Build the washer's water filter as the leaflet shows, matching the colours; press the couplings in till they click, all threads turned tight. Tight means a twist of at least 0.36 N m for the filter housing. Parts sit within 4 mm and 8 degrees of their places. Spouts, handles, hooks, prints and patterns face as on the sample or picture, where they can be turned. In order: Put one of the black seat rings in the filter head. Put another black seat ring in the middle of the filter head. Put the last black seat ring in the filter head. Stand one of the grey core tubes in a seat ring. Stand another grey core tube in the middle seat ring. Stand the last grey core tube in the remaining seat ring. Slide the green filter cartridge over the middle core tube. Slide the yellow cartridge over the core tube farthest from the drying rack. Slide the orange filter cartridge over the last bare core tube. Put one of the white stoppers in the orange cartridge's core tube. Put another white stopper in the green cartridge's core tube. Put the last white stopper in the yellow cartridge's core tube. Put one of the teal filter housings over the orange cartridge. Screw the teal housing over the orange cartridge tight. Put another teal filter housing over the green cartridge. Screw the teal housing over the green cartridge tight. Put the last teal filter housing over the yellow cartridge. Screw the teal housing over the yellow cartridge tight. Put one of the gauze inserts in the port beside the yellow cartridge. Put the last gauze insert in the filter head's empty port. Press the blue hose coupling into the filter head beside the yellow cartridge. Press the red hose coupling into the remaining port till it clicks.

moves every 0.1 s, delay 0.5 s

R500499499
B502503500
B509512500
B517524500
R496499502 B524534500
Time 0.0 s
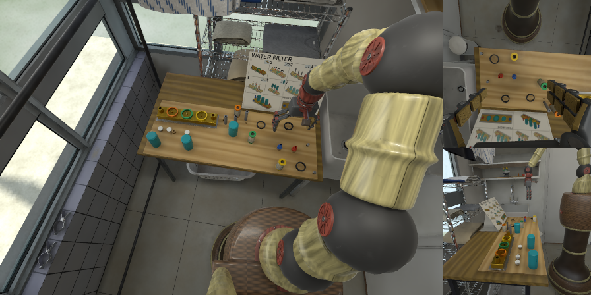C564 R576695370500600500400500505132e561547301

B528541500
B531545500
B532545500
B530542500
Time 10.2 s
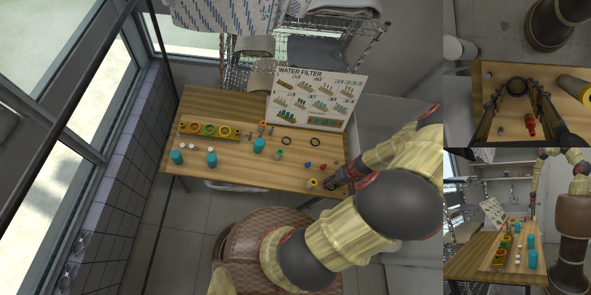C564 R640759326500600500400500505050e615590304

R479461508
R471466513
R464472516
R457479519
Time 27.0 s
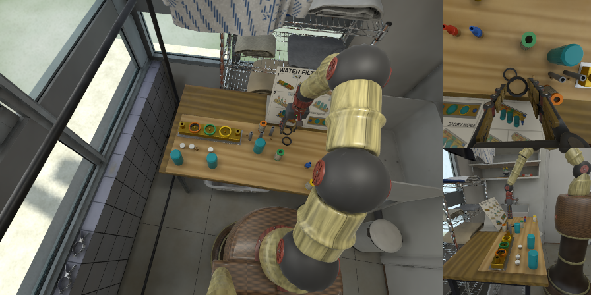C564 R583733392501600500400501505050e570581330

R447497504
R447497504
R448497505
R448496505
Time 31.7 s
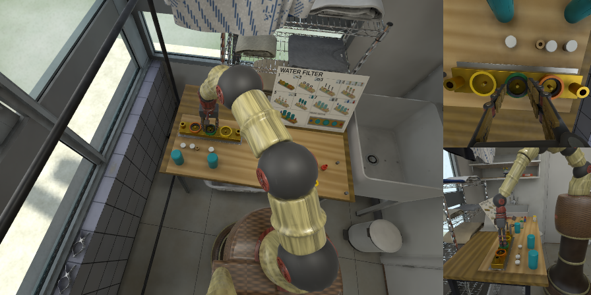C564 R486746402500600500400500505050e513599336

hold
R501498499500500500512
hold
hold
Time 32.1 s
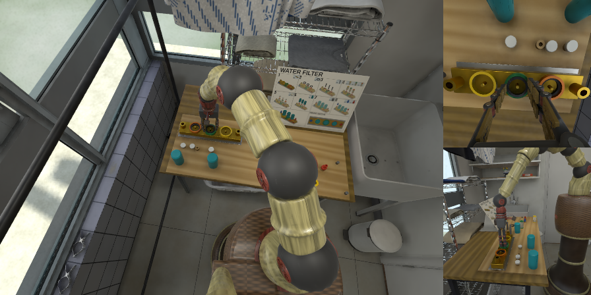C564 R486747402500600500400500505050e513599336

hold
hold
hold
hold
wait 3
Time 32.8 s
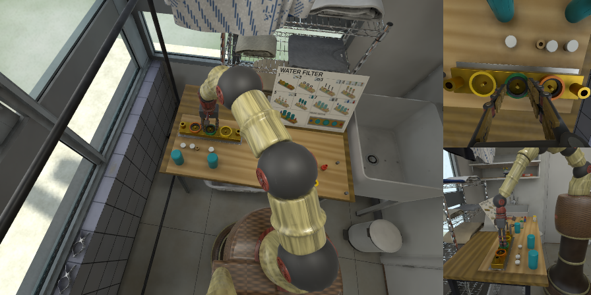C564 R486747402500600500400500505053e513599336

R501493498500500500505
R504487498
R514481498
R527479496
R539479494
R548483493
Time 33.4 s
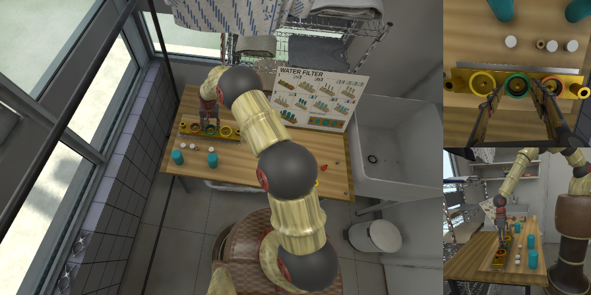C564 R486747402500600500400500505063e513599336

R552488493
R553490493
R552492492
R552493493
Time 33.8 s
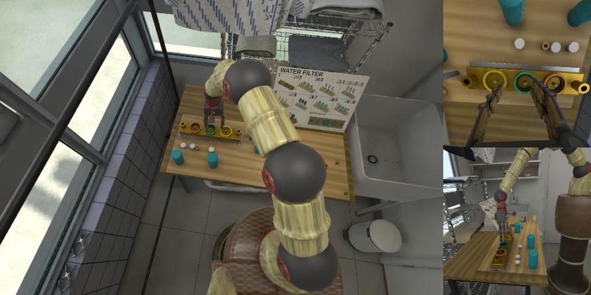C564 R494739401500600500400500505067e517593335

R553493493
R553493492
R553493492
R553493493
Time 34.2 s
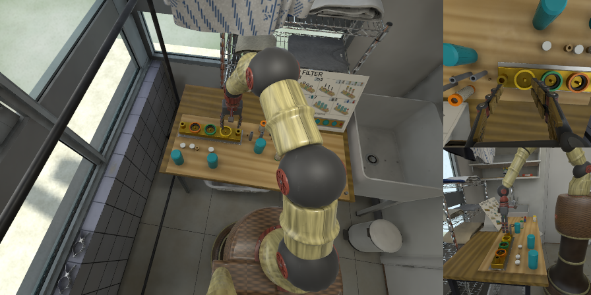C564 R516734399499600500400499505068e529584333

R553493493
R552494492
R552496493
R552499493
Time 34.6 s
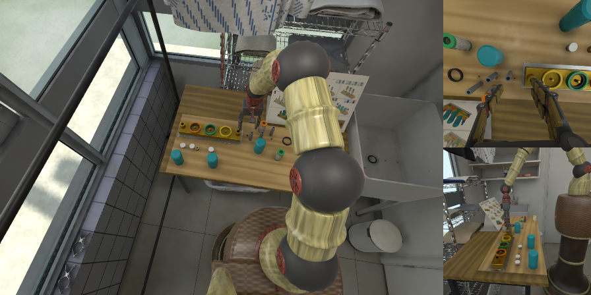C564 R539732396499600500400499505068e542580332

R550504493
R547509493
R541516494
R534523495
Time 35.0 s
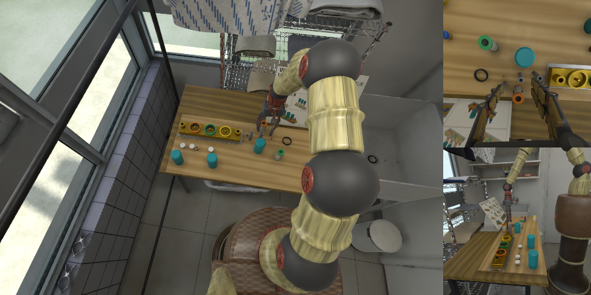C564 R561730393499600500400499505068e555577330

R525529496
R517532497
R509530497
R504525498
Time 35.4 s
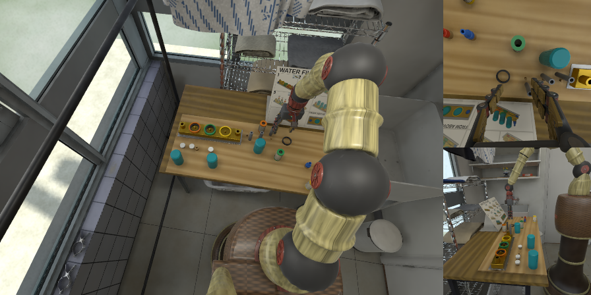C564 R582734391499600500400499505068e567579330

R501517499
R499509498
R499503499
hold
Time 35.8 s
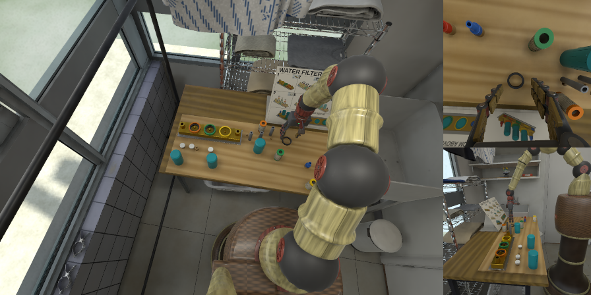C564 R592747390499600499400499505068e575589333

hold
hold
hold
R499498499
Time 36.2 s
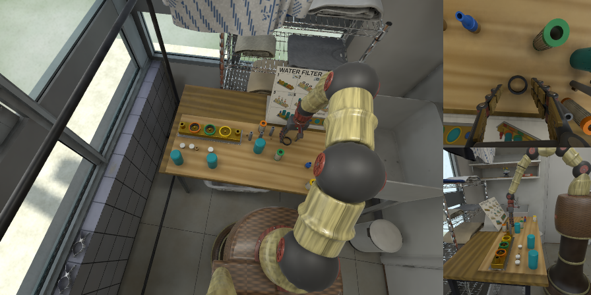C564 R593754389500600500400500505068e577596335

R498498499
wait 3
R500502500
R500505500
R499506500
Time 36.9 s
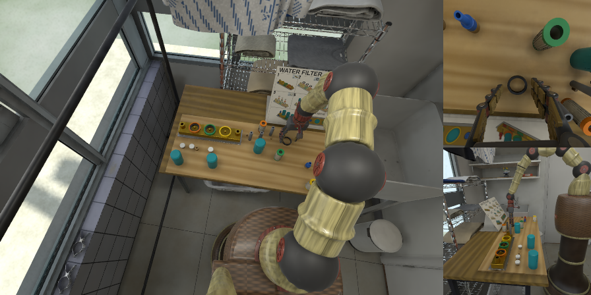C564 R593754389500600500400500505068e576596336

R500505500
R500503499
R500501498
hold
hold
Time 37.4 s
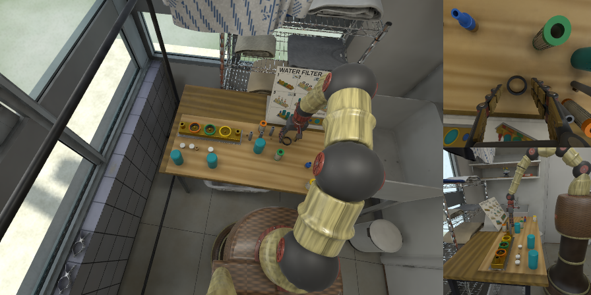C564 R593756390500600500400500505068e576598336

R499498499500500500460
R499499499500500500460
R499499499500500500460
hold
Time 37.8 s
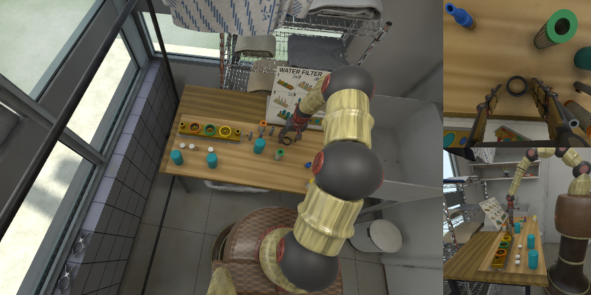C564 R593758390500600500400500505068e577599337

R500498499
R500498499500500500460
R500498499500500500460
R500498499500500500490
R500498499500500500490
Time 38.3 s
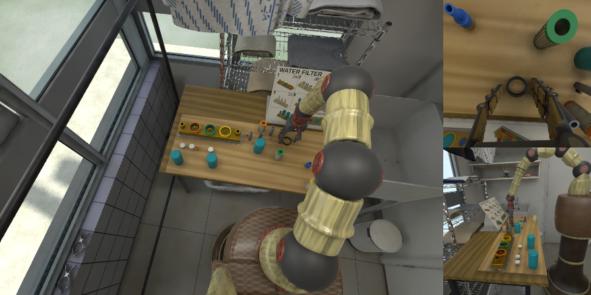C564 R593758390500600500400500505068e577599337

R499498499501500500490
hold
R500498499500500500500
R500498499
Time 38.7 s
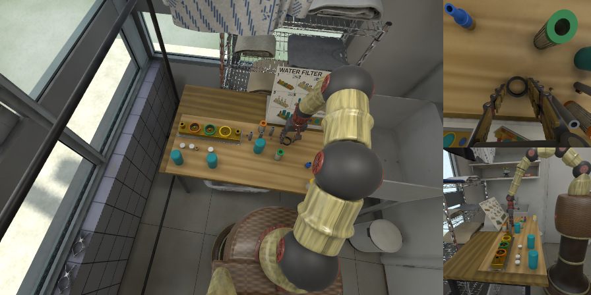C564 R593758390500600500400500505051e577599337

hold
hold
hold
hold
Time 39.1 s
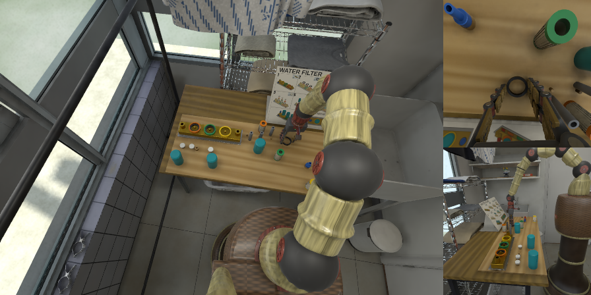C564 R593758390500600500400500505051e577599337

R500493499
R499485499
R498473499
R496463500
R489458501
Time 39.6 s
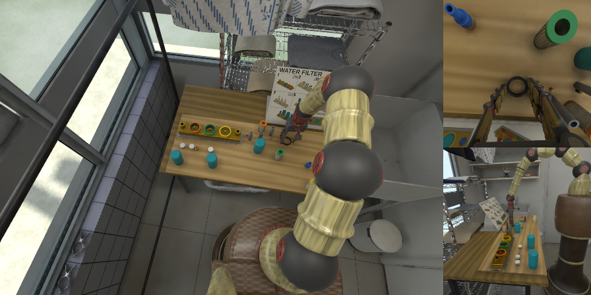C564 R593758390500600500400500505051e577599337

R482460501
R473466502
R464473504
R456480505
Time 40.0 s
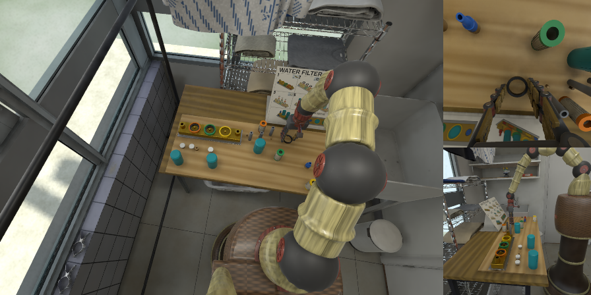C564 R592750389500600500400500505051e576594335

R450487505
R447494504
R446498505
R446501505
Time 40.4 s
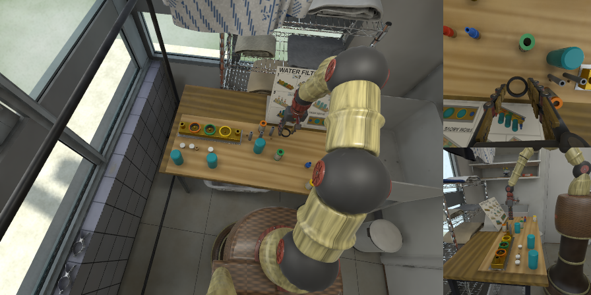C564 R583734391500600500400500505051e570581331

R446503505
R446504505
R446504505
R447505505
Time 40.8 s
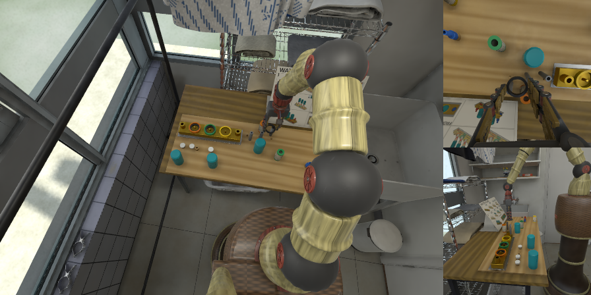C564 R561730393501600500400501505051e558577330

R448507505
R451510504
R457512504
R468514503
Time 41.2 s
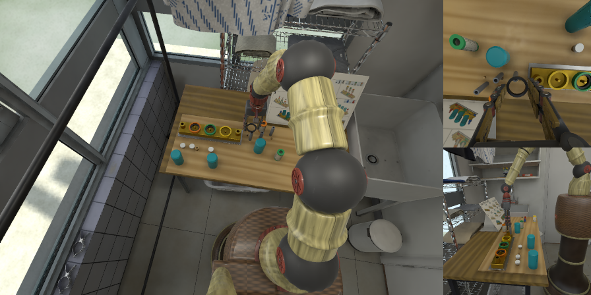C564 R537732396501600500400501505051e544579332

R479515502
R490513500
R497509499
R501503499
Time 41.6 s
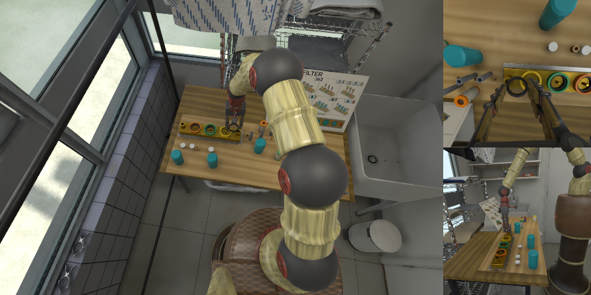C564 R515736398501600500400501505051e531584333

hold
hold
hold
R501499499
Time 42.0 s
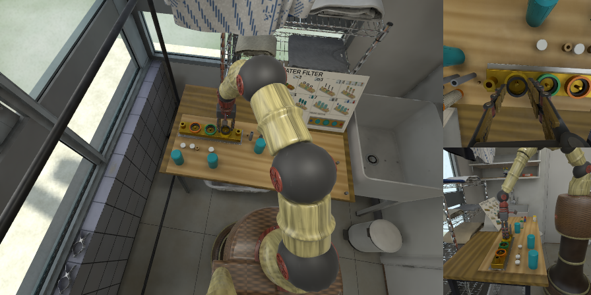C564 R507743399500600500400500505051e525591335

hold
R502499498
hold
R502498499
hold
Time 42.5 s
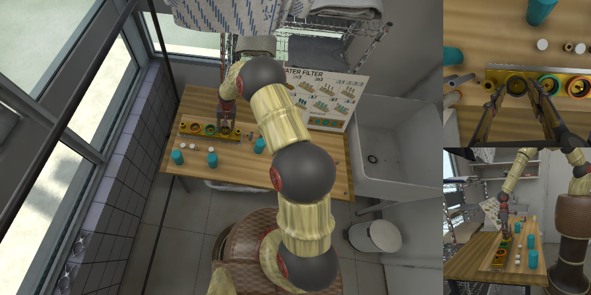C564 R507744399500600500400500505051e524592336

R501498499
hold
hold
hold
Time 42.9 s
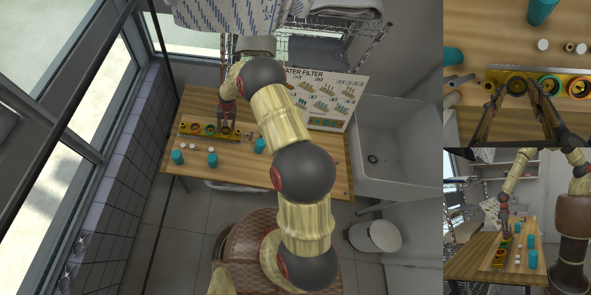C564 R507744399500600500400500505051e524592336

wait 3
R501499499
R501500499
R501501499
R501501499
R501501498
R501501498
hold
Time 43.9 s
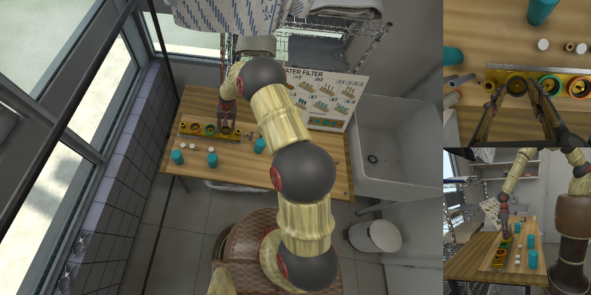C564 R507744399500600500400500505051e524592336

R501500499
hold
hold
R501498499
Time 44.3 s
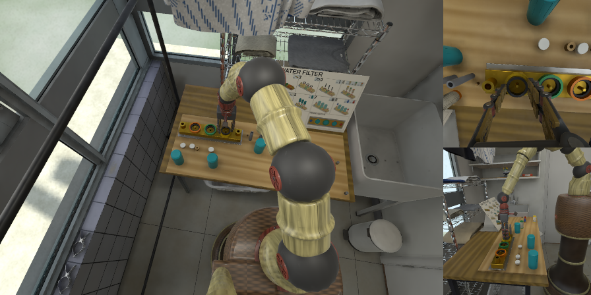C564 R507745399500600500400500505051e524593336

R501499499
hold
R501499499
R501499499
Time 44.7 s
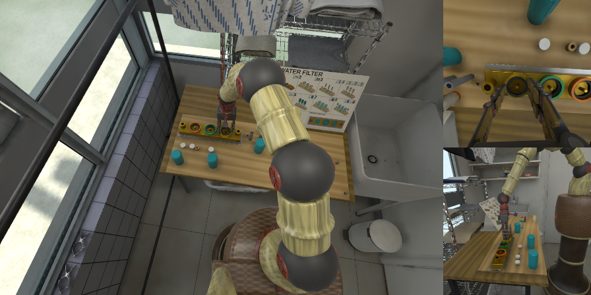C564 R507746399500600500400500505051e524594337

hold
hold
R501498499500500500511
hold
hold
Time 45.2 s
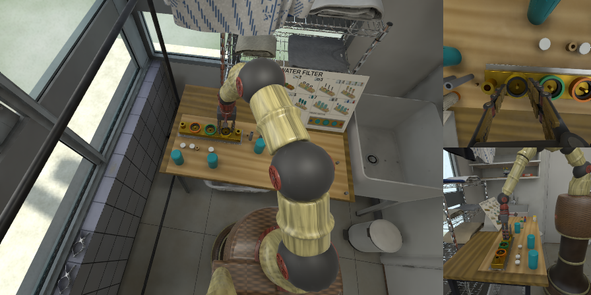C564 R507747399500600500400500505051e524594337

hold
hold
hold
hold
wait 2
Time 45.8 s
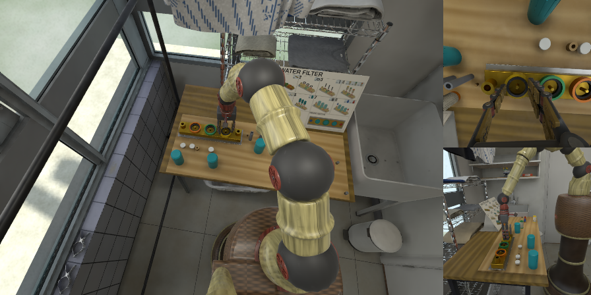C564 R507747399500600500400500505055e524594337

hold
R500497499
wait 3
R501494499500500500470
R502487499
R505478498
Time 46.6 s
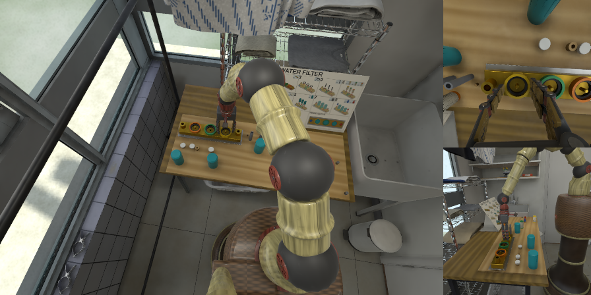C564 R507747399500600500400500505062e524594337

R510472496
R523470494
R536474492
R545480490
R547485490
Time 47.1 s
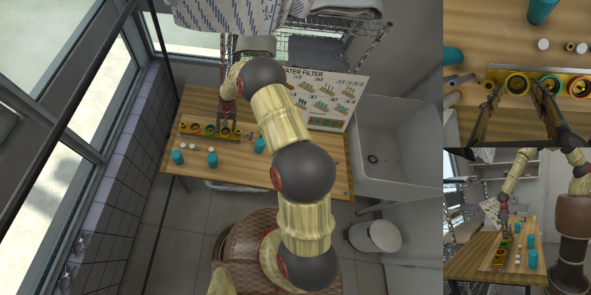C564 R507743399500600500400500505061e525592336

R546491490
R541496490
R532505492
R522511495
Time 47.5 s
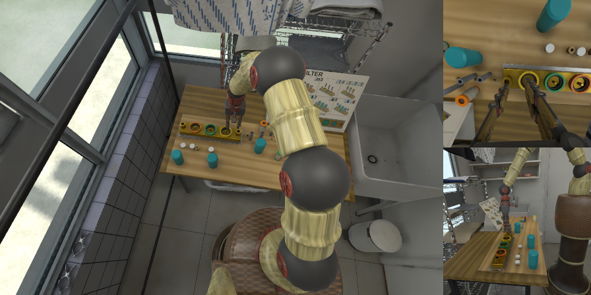C564 R519732397500600500400500505033e531582332

R512513496
R505510498
R502506499
R501502499
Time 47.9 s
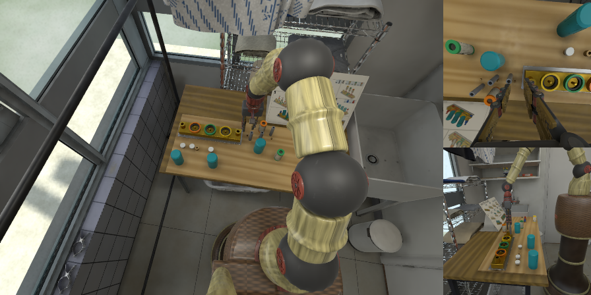C564 R537730393499600500400499505032e541577330

hold
hold
R501499499
hold
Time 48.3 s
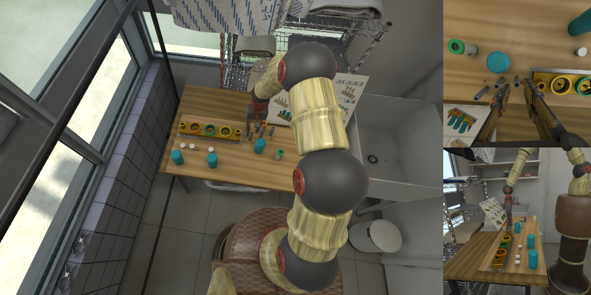C564 R541735392500600500400500505032e545580331

hold
hold
R501502499
R501507499
R501512499
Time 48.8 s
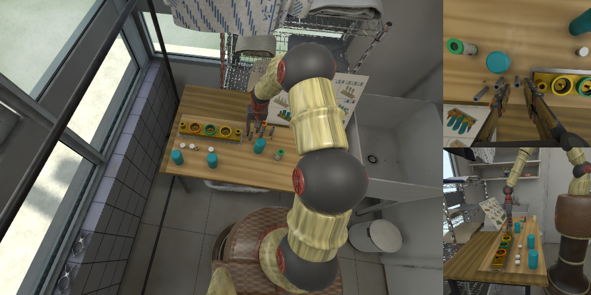C564 R541736392500600500400500505032e545581332

R501515500
R501513499
R501509499501500500468
R501504499
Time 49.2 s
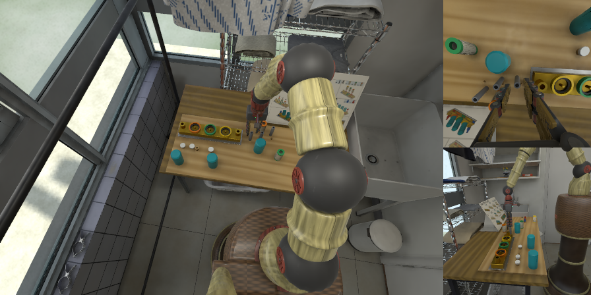C564 R541737392500600500400500505032e545581332

hold
R501499499
hold
hold
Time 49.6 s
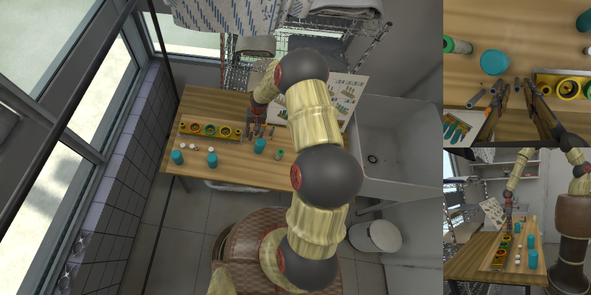C564 R542744392500600500400500505032e545586334

hold
hold
hold
R500492498
